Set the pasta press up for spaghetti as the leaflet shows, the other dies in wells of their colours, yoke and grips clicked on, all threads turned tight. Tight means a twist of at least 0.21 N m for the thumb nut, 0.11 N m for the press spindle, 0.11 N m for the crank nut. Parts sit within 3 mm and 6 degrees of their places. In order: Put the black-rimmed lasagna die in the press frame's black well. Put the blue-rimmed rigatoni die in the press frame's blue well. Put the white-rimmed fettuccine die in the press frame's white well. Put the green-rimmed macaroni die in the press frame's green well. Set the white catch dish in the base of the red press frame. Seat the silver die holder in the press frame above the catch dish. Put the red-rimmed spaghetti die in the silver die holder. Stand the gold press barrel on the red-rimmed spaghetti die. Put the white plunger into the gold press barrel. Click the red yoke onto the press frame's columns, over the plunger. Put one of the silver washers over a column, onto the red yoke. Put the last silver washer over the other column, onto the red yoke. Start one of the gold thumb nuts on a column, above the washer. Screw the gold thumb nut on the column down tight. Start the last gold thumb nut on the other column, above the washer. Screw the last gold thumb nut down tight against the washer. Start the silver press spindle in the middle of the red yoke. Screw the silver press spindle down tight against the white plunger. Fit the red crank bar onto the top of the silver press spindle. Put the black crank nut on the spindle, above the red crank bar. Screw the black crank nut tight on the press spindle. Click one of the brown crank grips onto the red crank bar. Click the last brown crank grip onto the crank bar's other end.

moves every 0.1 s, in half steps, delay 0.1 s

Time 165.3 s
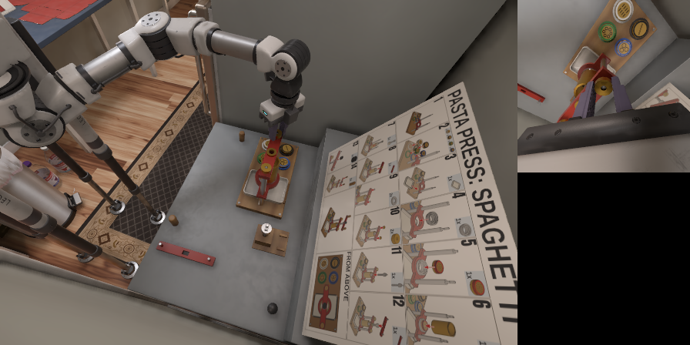C557 R522624365501600499586500550027e443580408

R500502498500616500500
R500502498500614500500
R500502498500614500500
R500502498500616500500
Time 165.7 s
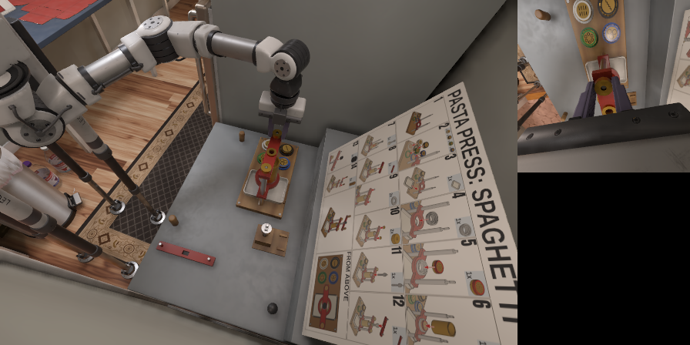C557 R522624365501600499594499467027e443583408

R500502498500616500500
R500502498500614500500
R500502498500612500500
R500502498500602500500
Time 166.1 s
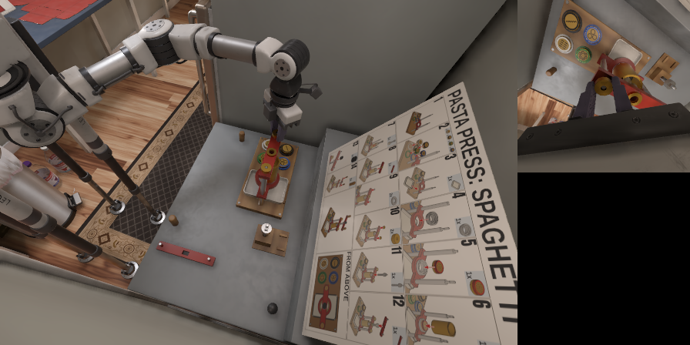C557 R521624366501600499536499407027e444585408

R500502498500590500510
R500502498500568500500e502512500
R500502498500540500500
R500500498500502500500
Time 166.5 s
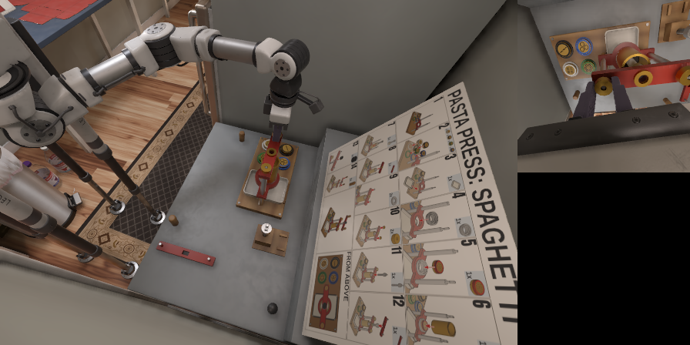C557 R521624365501600499478499402032e444587408

R500500500500464500500
R500500500500430500500
R500500500500408500500
R500500500500396500500
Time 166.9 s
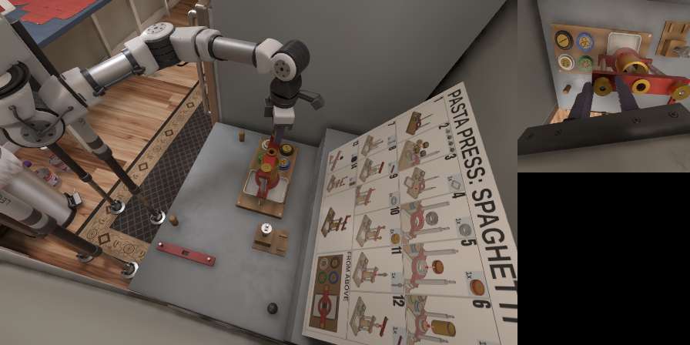C557 R521624365501600499512499401037e444586408

R500500502500388500500
R500500502500386500500
R500500500500384500500
R500500500500384500500
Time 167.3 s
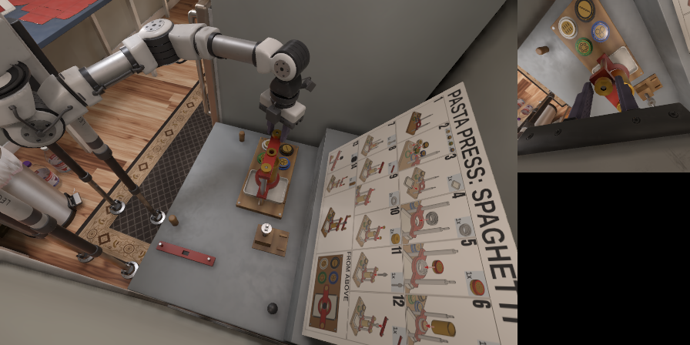C557 R521624365501600499582499442037e443585408

R500500500500384500500
R500500500500384500500
R500500500500386500500
R500498500500386500500
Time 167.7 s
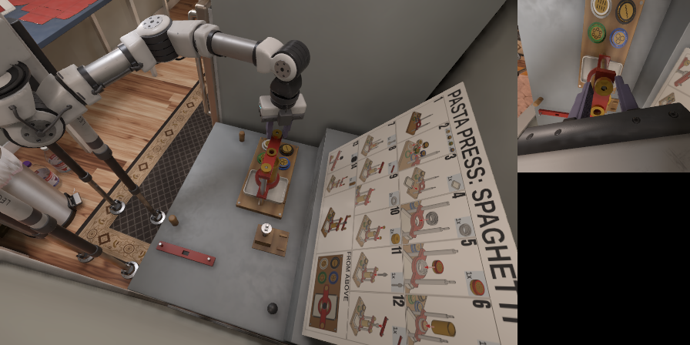C557 R521624365501600499597500526037e443582408

R500498500500384500500
R500500500500384500500
R500500500500384500500
R500500500500384498500
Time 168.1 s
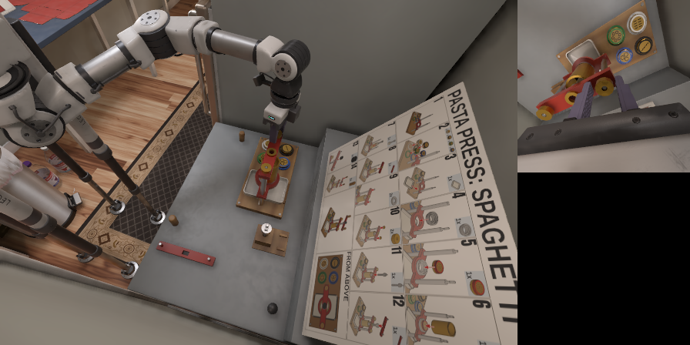C557 R521624365500600499543501590037e443580407

R500500500500384500500
R500500500500386500500
R500500500500386500500
R500500502500384500500
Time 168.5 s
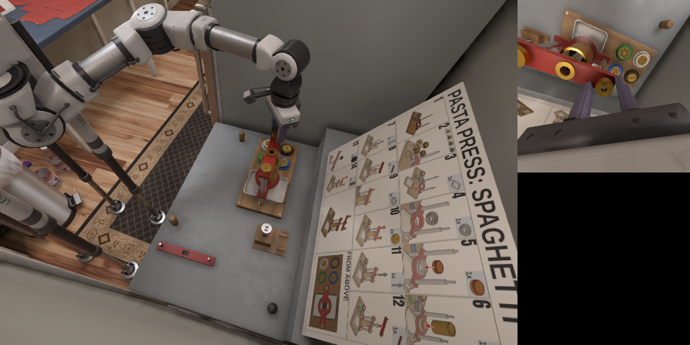C557 R521624365501600499459501591037e442576407

R500498502500384500500
R500500500500384500500
R500500500500384500500e498488496
R500500500500386500500
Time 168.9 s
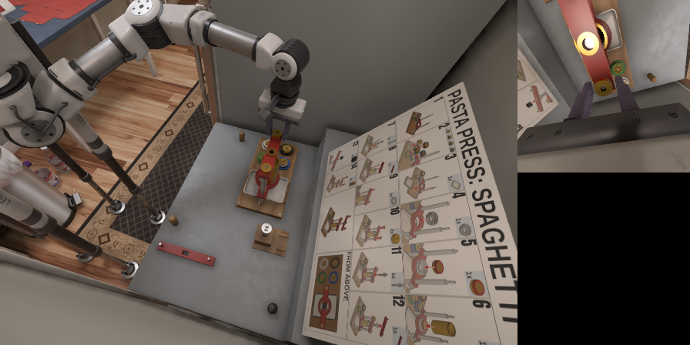C557 R521624365501600499404501526037e441572406

R502500500500388500500
R500498500500396500500
R500498500500410500479
R500500500500434500500
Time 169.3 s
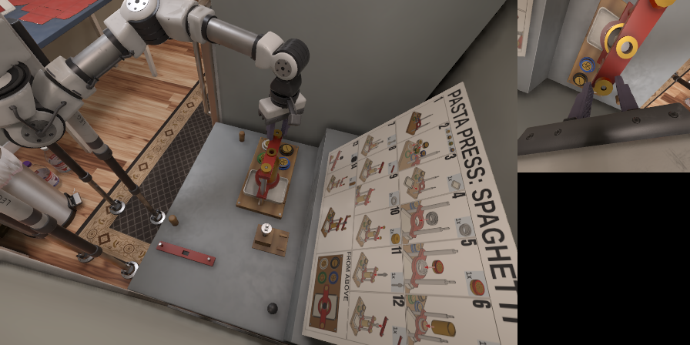C557 R521624365501600499414500449037e440569405

R500500500500456500500
R500500500500478500500
R500500500
hold
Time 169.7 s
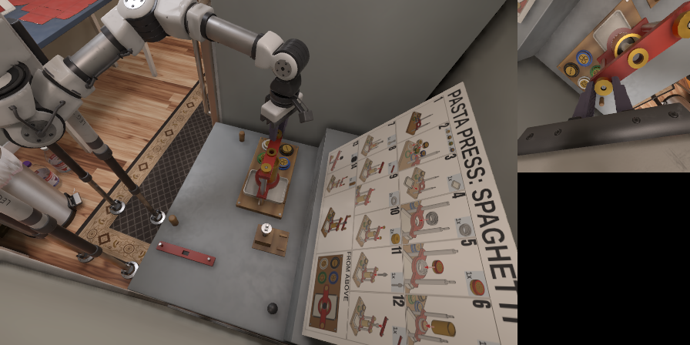C557 R521624365501600499432500427027e439567404

R500500500500500500500
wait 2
R500500500500520500500
R500500500500546500500
R500500500500570500500
R500500500500590500500
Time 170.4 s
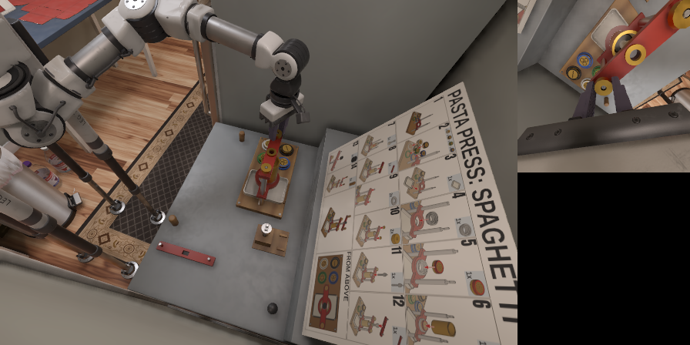C557 R521624365501600499421500439027e440567405

R500500500500604500500
R500500500500612500500
R500500498500616500500
R500500498500616500500
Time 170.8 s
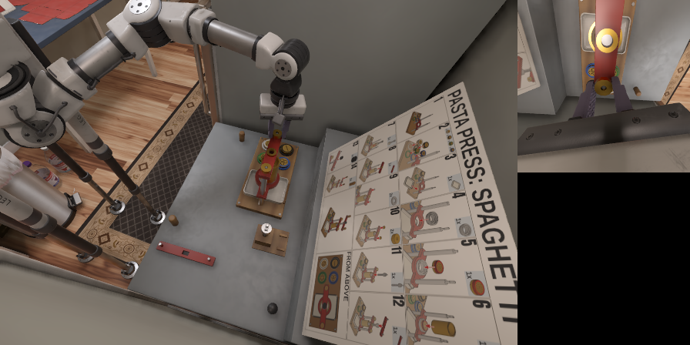C557 R522624365501600499400501509027e440571406

R500500498500616500500
R500502498500616500500
R498502498500616500500
R498502498500616500500
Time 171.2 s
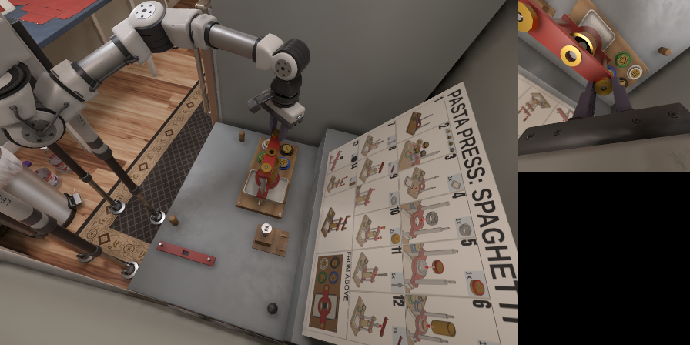C557 R522624365501600499443501582027e441575407

R498502498500616500500
R498502498500616500500
R498502498500616500500
R498502498500616500500
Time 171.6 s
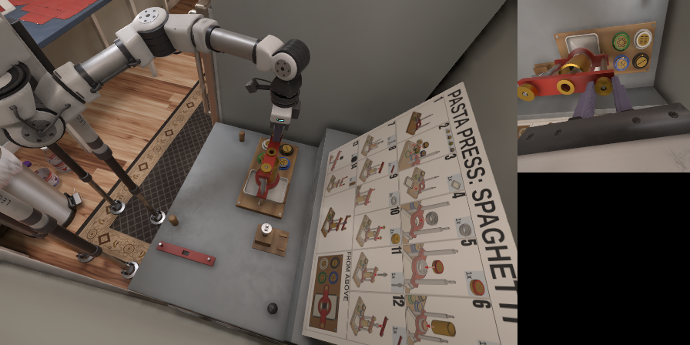C557 R522624365501600499527501596027e442579407

R498502498500616500500
R498502498500616500500
R500502498500616500500
R500502498500616500500
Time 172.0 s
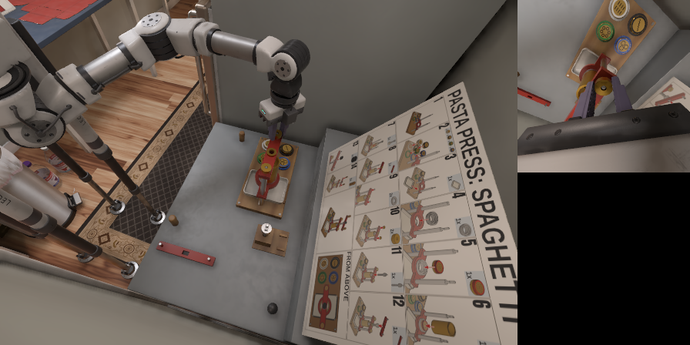C557 R522624365501600499591500542027e443581408

R500502498500616500500
R500502498500616500500
R500502498500616500500
R500502498500616500500
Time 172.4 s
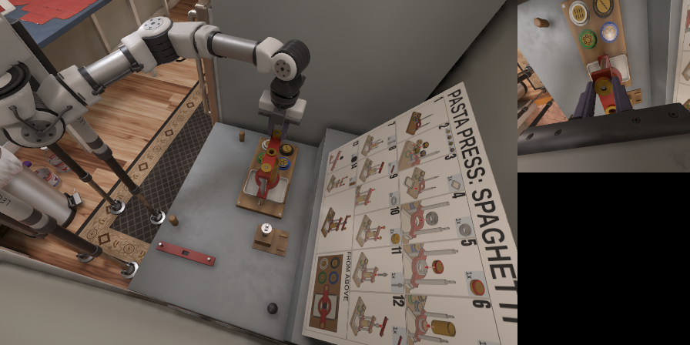C557 R521624365501600499590499457027e443584408

R500502498500616500500
R500502498500614500500
R500502498500604500500
R500502498500590500510e504514500
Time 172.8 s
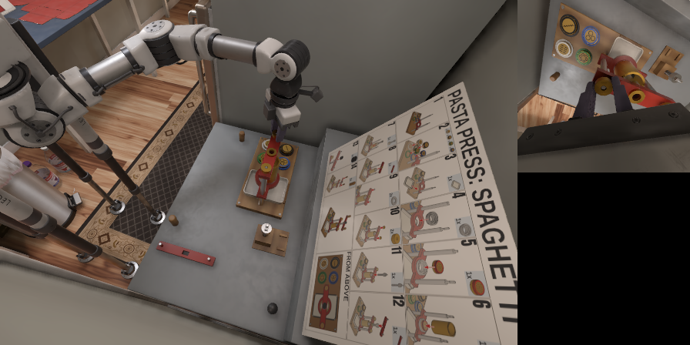C557 R521624366501600499526499403027e444585408

R500502498500568500509
R500502498500542500500
R500502498500502500500
R500500500500464500500
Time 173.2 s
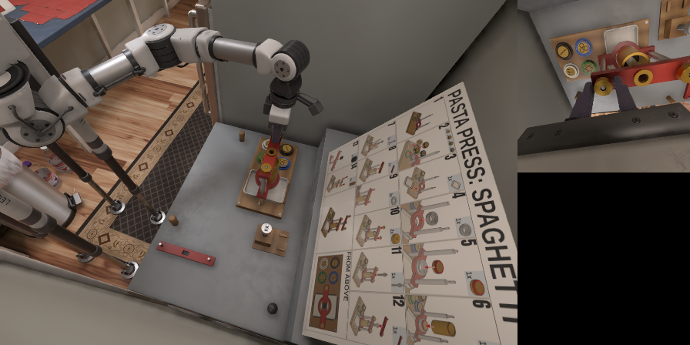C557 R521624365501600499475500403036e444587408

R500500500500432500500
R500500500500408500500
R500500500500394500500
R500500500500388500500
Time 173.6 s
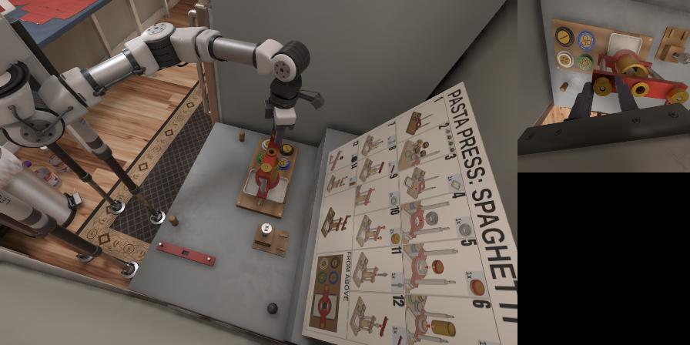C557 R521624365501600499520499402036e444586408

R500500500500386500500
R500500502500384500500
R500500502500384500500
R500500500500384500500
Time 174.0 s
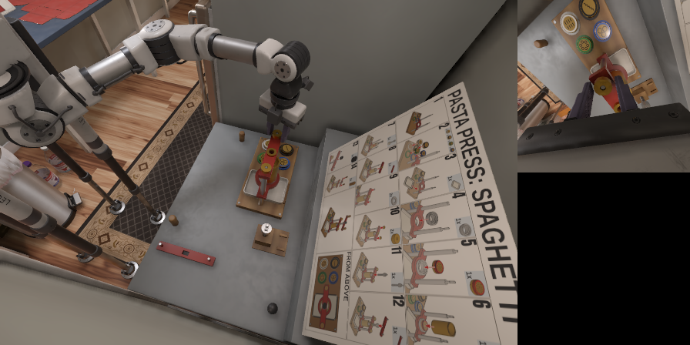C557 R521624365501600499587499451036e444585408

R500498500500384500500
R500500500500386500500
R500500500500386500500
R500500500500384500500
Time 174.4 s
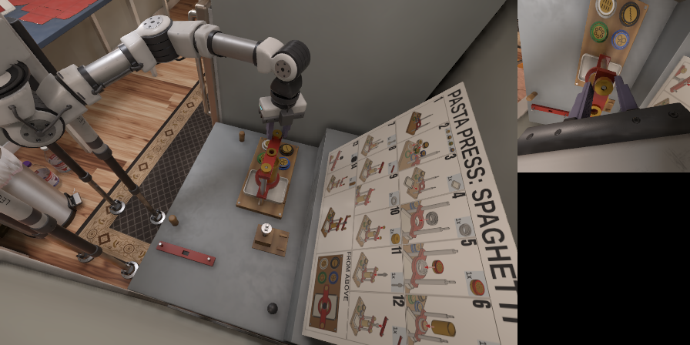C557 R521624365500600499594500535036e443582408

R500498500500384498500
R500500500500384498500
R500500500500384500500
R500500500500384500500
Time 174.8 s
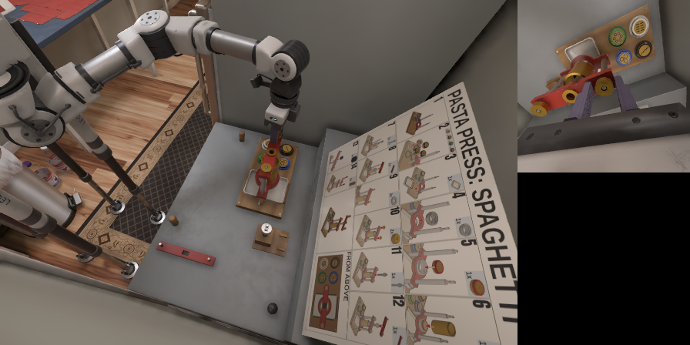C557 R521624365501600499533501594036e442579408

R500500500500386500500
R500500500500386500500
R500500500500384500500
R500500500500384500500
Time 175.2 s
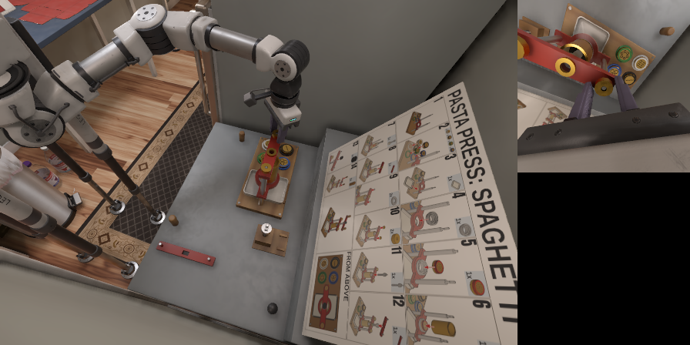C557 R521624365501600499450501586036e442576407

R500498502500384500500
R500498500500384500500
R500500500500386500500
R500500500500388500500
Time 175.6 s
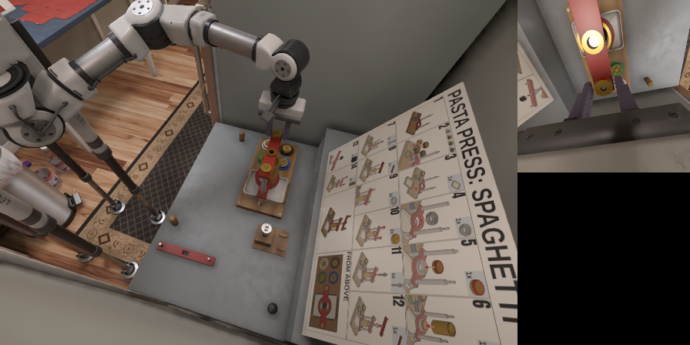C557 R521624365501600499401501517036e441572406

R500500500500396500500
R500498500500410500480
R500500500500434500500
R500500502500456500500
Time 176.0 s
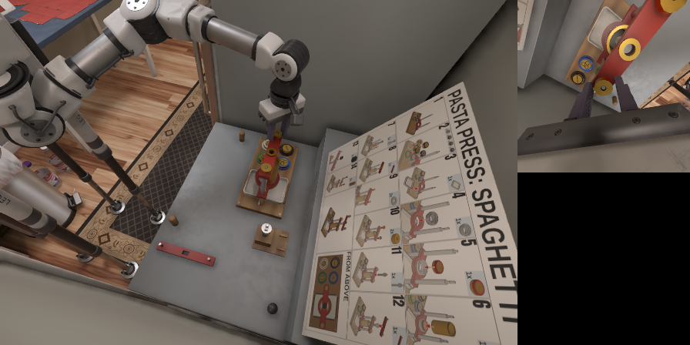C557 R521624365501600499418500443036e440568405

R500500500500478500500
hold
hold
R500500500500500500500
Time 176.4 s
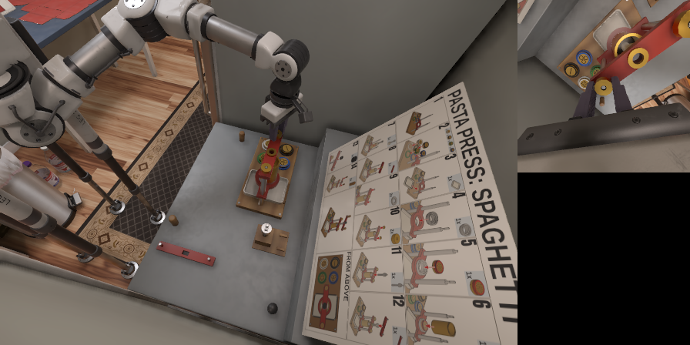C557 R521624365501600499431500427026e440566404

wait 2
R500500500500520500500
R500500500500546500500
R500500500500570500500e504522508
R500500500500590500500
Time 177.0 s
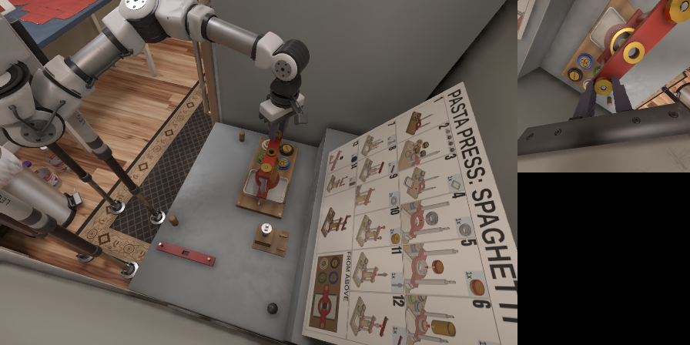C557 R521624365501600499416500445026e440567405

R500500500500604500500
R500502498500612500500
R500502498500616500500
R500502498500616500500
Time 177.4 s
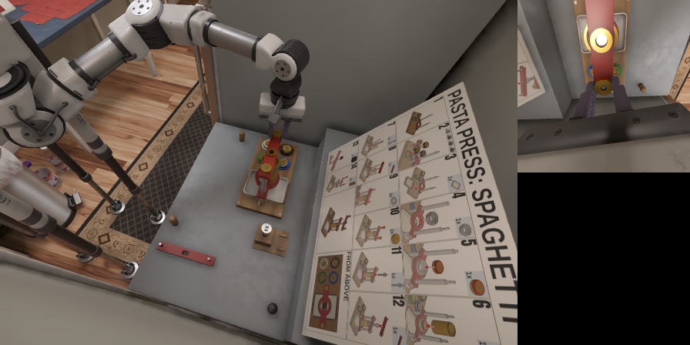C557 R522624365501600499402501521026e441572406

R500502498500616502500
R498502498500616502500
R498502498500616500500
R498502498500616500500
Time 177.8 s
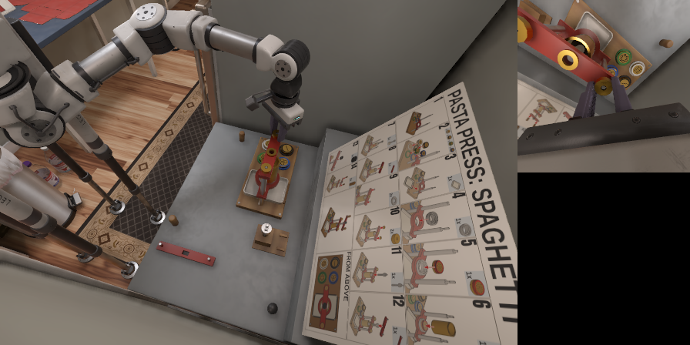C557 R522624365501600499453501588026e442576407

R498502498500616502500
R498502498500616502500
R498502498500616500500
R498502498500616500500
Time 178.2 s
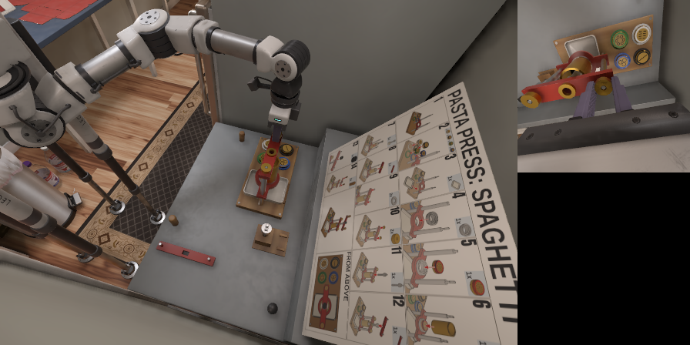C557 R522624365501600499538500593026e442579407

R498502498500616502500
R498502498500616502500
R498502498500616500500
R500502498500616500500
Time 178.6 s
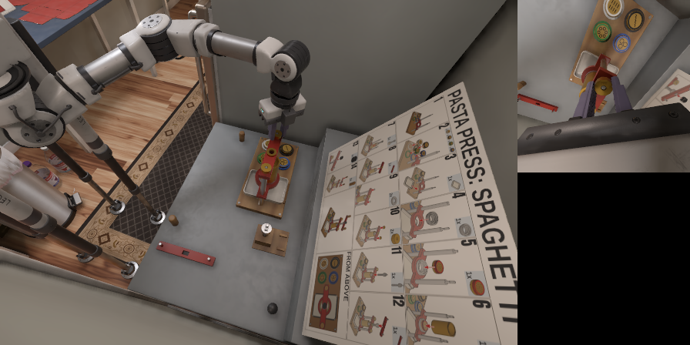C557 R522624365501600500595499531026e443582408

R500502498500616502500
R500502498500616502500
R500502498500614500500
R500502498500614500500
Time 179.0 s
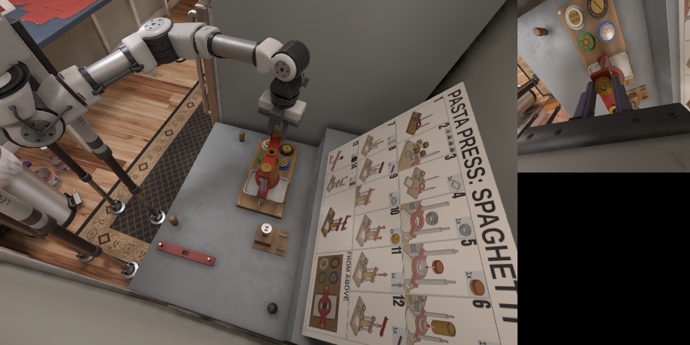C557 R521624365501600499585499447026e443584408

R500502498500616500500
R500502498500614500500e504516500
R500502498500604500500
R500502498500590500510
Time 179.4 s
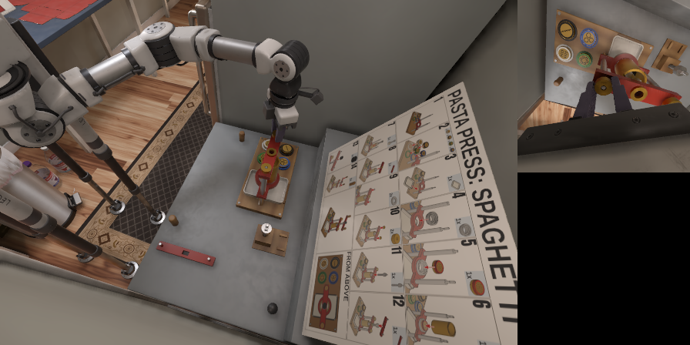C557 R521624366501600499516499401026e444586408

R500502498500568500500
R500502498500542500500
R500500498500502500500
R500500500500464500500
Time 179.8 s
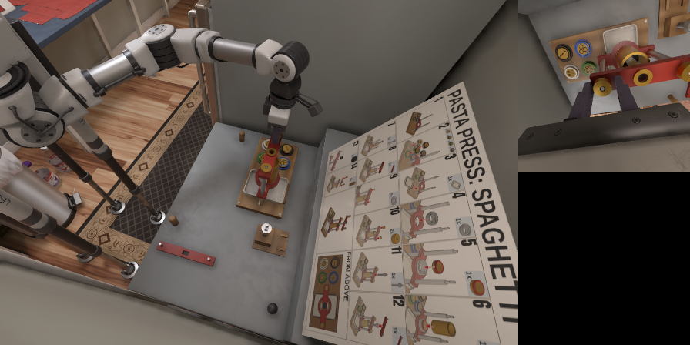C557 R521625365501600499474499403036e444588408

R500500502500432500500
R500500502500408500500
R500500500500394500500
R500500500500388500500
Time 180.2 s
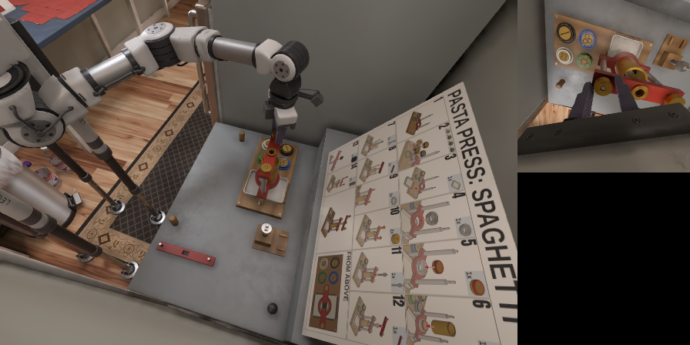C557 R521625365501600499530499404036e444587408

R500500500500386500500
R500500500500384500500
R500500500500384500500
R500500500500384500500
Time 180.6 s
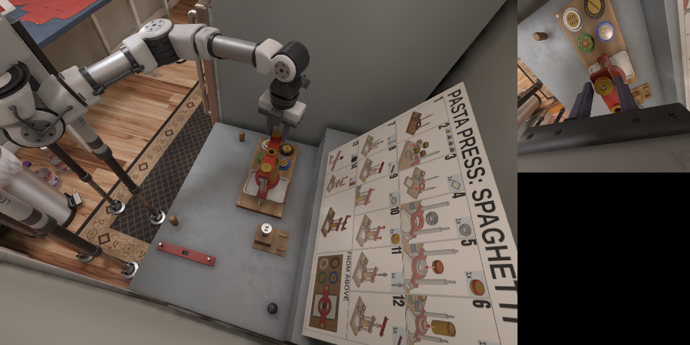C557 R521625365501600500592499461036e443585408

R500500500500384500500
R500500500500386500500
R500500500500386500500
R500498500500384498500
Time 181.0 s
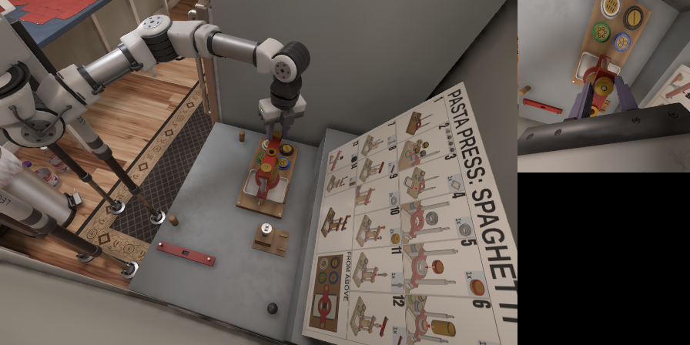C557 R521625365500600500590500544036e443582408

R500500500500384498500
R500500500500384500500
R500500500500384500500
R500500500500386500500
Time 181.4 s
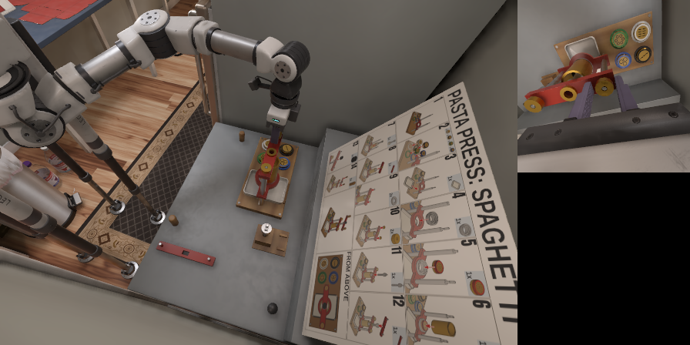C557 R521625365500600500523500597036e442579407

R500500500500386500500
R502498502500384498500
R500500500500384498500
R500500500500384500500e498492498
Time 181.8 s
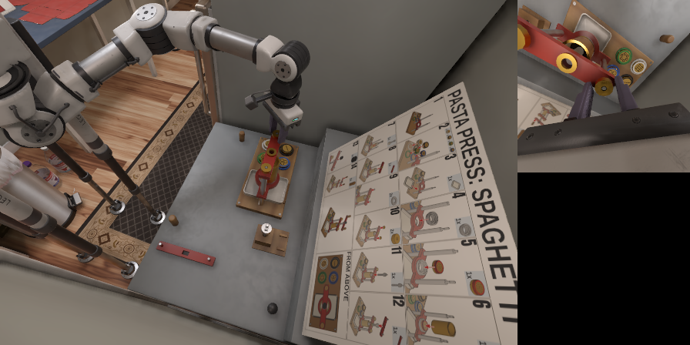C557 R522625365501600499441501580036e442576407

R500500500500384500500
R500500500500384500500
R500498502500386500500
R500500502500388500500
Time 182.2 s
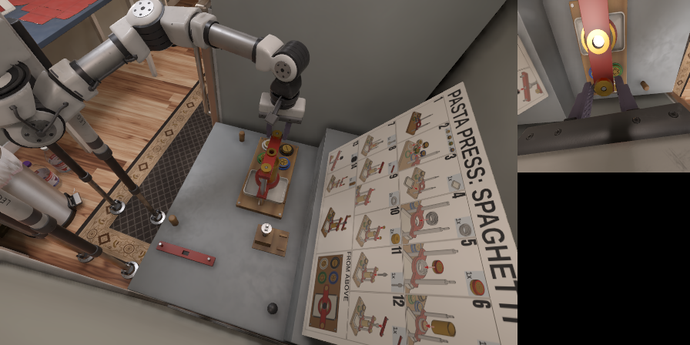C557 R522625365501600499400501506036e441573406

R500500500500396500500
R500500500500410500480
R500498500500434500500
R500500500500456500500
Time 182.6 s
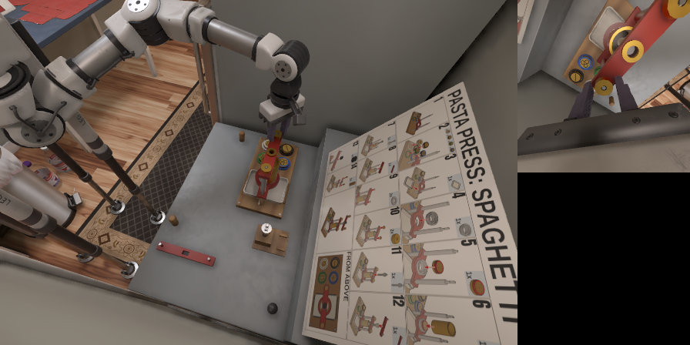C557 R522625365501600499421500438036e440569405

R500500500500478500500
hold
hold
R500500500500500500500
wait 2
R500500500500520500500
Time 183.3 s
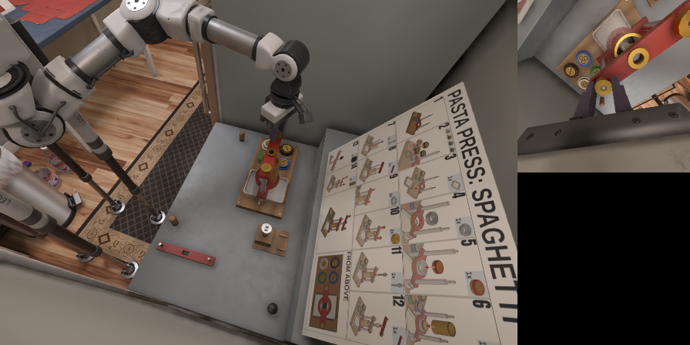C557 R521625365501600499431500428025e440568405

R500500500500542500500
R500500500500564500500
R500500500500584500500
R500500500500598500500
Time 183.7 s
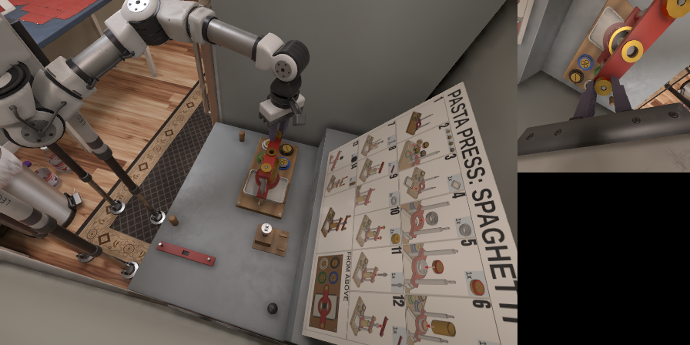C557 R521625365501600499413500450025e440569405

R500500500500604500500
R500500498500606500500
R500500498500608500500
R500500498500608500500
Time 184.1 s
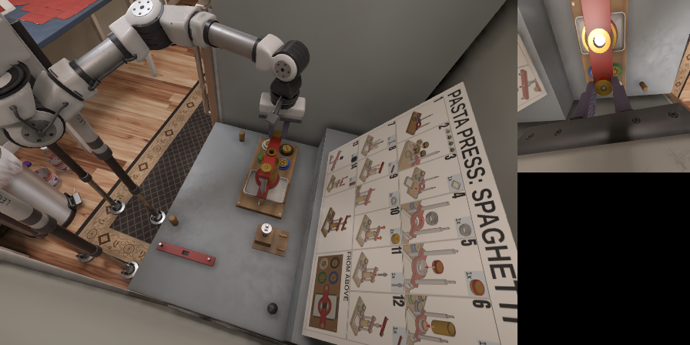C557 R522625365501600499403501524025e441573406

R500500498500608500500
R498500498500608500500
R498500498500606500500
R498502498500606502500
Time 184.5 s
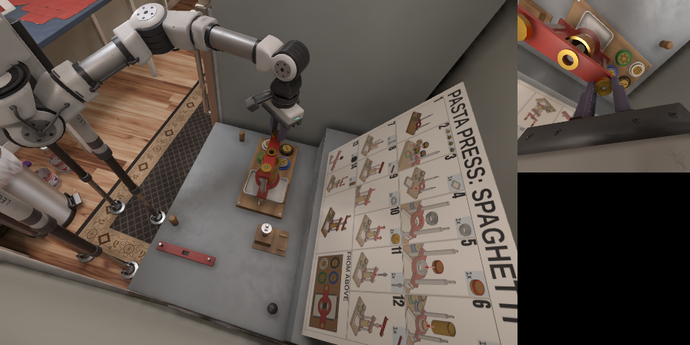C557 R522625365501600499451501587025e442576407

R498502498500608502500
R498502498500608500500
R498502498500608500500
R498502498500608500500
